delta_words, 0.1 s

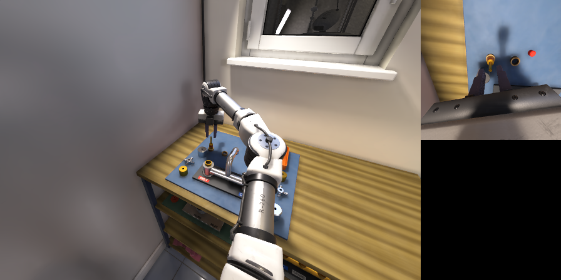R 4 422 643, 0 100 -1, 98 0 -17, 26. Base. Camera 526, 0 58 82, 100 0 0

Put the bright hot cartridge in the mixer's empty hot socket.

R down 18 B500500500
